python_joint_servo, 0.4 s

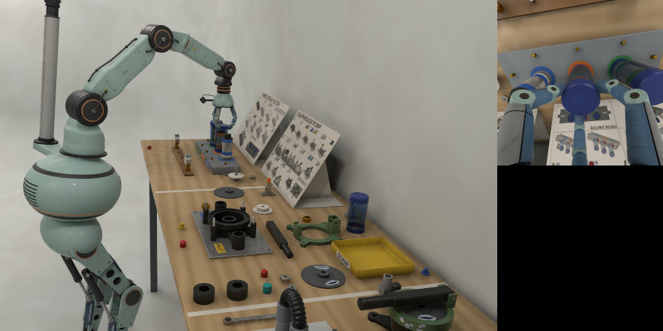R joints 6 36 74 1 63 -30, 582 -61 155, -1 0 -100, 91 40 -1, 51, tips 0 -33 146, 31 16 146, -28 15 146. Torso joints 289. Base. Camera -825 -1632 641, 68 67 -30, 71 -70 5
arm.servo_j([0.104, 0.637, 1.292, 0.013, 1.102, -0.524])
arm.gripper.move(0.051)
arm.move_thumb(0.000, -0.033, 0.146)
arm.move_index(0.031, 0.016, 0.146)
arm.move_middle(-0.028, 0.015, 0.146)
torso.move(0.289)
base.move(0.000, 0.000, 0.000)

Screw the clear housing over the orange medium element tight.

arm.servo_j([0.101, 0.639, 1.288, 0.013, 1.099, 0.422])
arm.gripper.move(0.036)
arm.move_thumb(0.000, -0.011, 0.138)
arm.move_index(0.004, 0.003, 0.134)
arm.move_middle(-0.003, 0.002, 0.134)
